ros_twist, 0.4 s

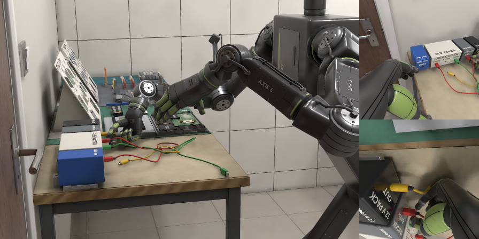R 633 -154 44, 67 74 -9, -14 1 -99, 6, tips 15 32 124, 15 62 126, 7 44 74, -10 40 66, -21 39 59. L 466 188 202, 1 -58 -82, -100 -2 0, 96, tips 15 12 123, 21 -106 124, 4 -106 125, -13 -107 122, -28 -104 102. Base. Camera 688 1448 515, -17 -95 -25, -98 18 -2

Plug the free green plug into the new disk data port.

right_twist: {linear: {x: -0.098, y: -0.048, z: 0.056}, angular: {x: -0.04, y: -0.06, z: 0.05}}
right_gripper: {position: 0.006}
right_thumb: {thumb_x: 0.000, thumb_y: 0.000, thumb_z: 0.000}
right_index: {index_x: 0.000, index_y: 0.000, index_z: 0.000}
right_middle: {middle_x: 0.000, middle_y: 0.000, middle_z: 0.000}
right_ring: {ring_x: 0.000, ring_y: 0.000, ring_z: 0.000}
right_little: {little_x: 0.000, little_y: 0.000, little_z: 0.000}
left_twist: {linear: {x: 0.000, y: 0.000, z: 0.000}, angular: {x: 0.00, y: 0.00, z: 0.00}}
left_gripper: {position: 0.096}
left_thumb: {thumb_x: 0.000, thumb_y: 0.000, thumb_z: 0.000}
left_index: {index_x: 0.000, index_y: 0.000, index_z: 0.000}
left_middle: {middle_x: 0.000, middle_y: 0.000, middle_z: 0.000}
left_ring: {ring_x: 0.000, ring_y: 0.000, ring_z: 0.000}
left_little: {little_x: 0.000, little_y: 0.000, little_z: 0.000}
cmd_vel: {linear: {x: 0.000, y: 0.000}, angular: {z: 0.000}}
